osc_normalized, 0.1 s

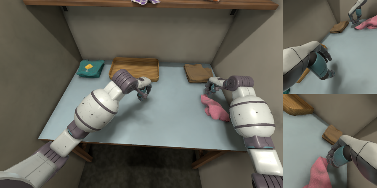R 722 -413 852, 5 0 -100, 99 12 5, 0, tips 21 52 152, 30 66 154, 6 63 153. L 601 25 932, 6 -3 -100, -89 46 -7, 42, tips 21 -27 153, 30 -88 155, 6 -89 154. Base. Camera 123 6 1528, 63 5 -78, 8 -100 0

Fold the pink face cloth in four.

[-0.004, 0.000, -0.014, -0.002, 0.030, 0.000, 0.91, 0.000, -0.035, 0.007, -0.001, 0.032, 0.007, 0.002, 0.023, 0.002, 0.000, 0.000, 0.000, 0.000, 0.000, 0.000, 0.30, 0.000, 0.000, 0.000, 0.000, 0.000, 0.000, 0.000, 0.000, 0.000, 0.000, 0.000, 0.000]
